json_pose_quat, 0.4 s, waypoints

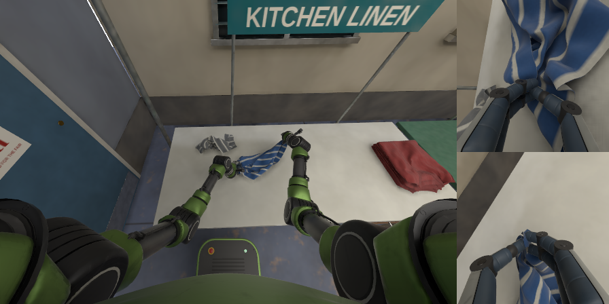R 734 -393 901, 48 -33 -81, -77 -61 -21, 0, tips 0 -17 142, 12 -4 144, -12 -4 143. L 601 -69 803, 62 -44 -65, -73 -3 -68, 0, tips 0 3 143, 12 0 145, -12 -1 146. Base. Head 0 55. Camera 107 -1 1678, 57 0 -82, 0 -100 0
{"right": {"position": [0.734, -0.393, 0.901], "rotation": [0.035, 0.843, -0.443, 0.305], "gripper": 0.000, "thumb": [0.000, -0.017, 0.142], "index": [0.012, -0.004, 0.144], "middle": [-0.012, -0.004, 0.143]}, "left": {"position": [0.601, -0.069, 0.803], "rotation": [0.102, -0.591, 0.689, -0.407], "gripper": 0.000, "thumb": [0.000, 0.003, 0.143], "index": [0.012, 0.000, 0.145], "middle": [-0.012, -0.001, 0.146]}, "base": [0.000, 0.000, 0.000], "head": [0.000, 0.960]}

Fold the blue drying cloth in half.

{"right": {"position": [0.734, -0.392, 0.907], "rotation": [0.032, 0.851, -0.422, 0.311], "thumb": [0.000, 0.006, 0.130], "index": [0.012, -0.023, 0.131], "middle": [-0.012, -0.022, 0.132]}, "left": {"position": [0.585, -0.065, 0.818], "rotation": [0.097, -0.597, 0.685, -0.406], "gripper": 0.058, "thumb": [0.000, 0.040, 0.146], "index": [0.012, -0.038, 0.147], "middle": [-0.012, -0.038, 0.147]}, "head": [-0.001, 0.957]}
